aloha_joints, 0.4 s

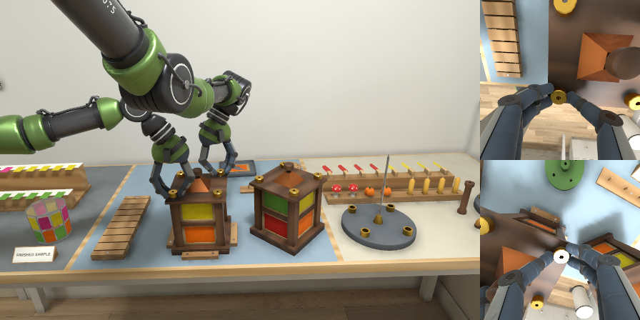R joints -18 36 46 24 -111 43, 584 -16 195, 5 -2 -100, 93 -37 5, 18, tips 0 -18 146, 12 17 147, -12 18 146. L joints -30 -4 103 15 -64 155, 425 -2 193, -3 4 -100, 61 -79 -5, 19, tips 0 18 145, 12 -18 146, -12 -18 146. Torso joints 844. Base. Camera -34 -633 624, 69 60 -42, 64 -77 -4
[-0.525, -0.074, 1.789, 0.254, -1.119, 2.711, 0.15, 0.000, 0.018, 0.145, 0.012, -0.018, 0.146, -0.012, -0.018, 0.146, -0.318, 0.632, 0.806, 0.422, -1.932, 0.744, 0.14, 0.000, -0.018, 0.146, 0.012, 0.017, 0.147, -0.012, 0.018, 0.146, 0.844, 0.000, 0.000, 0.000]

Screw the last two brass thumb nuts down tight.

[-0.439, 0.038, 1.665, 0.645, -1.598, 1.751, 0.00, 0.000, 0.001, 0.138, 0.012, -0.005, 0.142, -0.012, -0.005, 0.142, -0.278, 0.443, 1.114, 0.656, -1.526, 1.602, 0.00, 0.000, -0.002, 0.139, 0.012, 0.007, 0.142, -0.012, 0.006, 0.142, 0.844, 0.000, 0.000, 0.000]
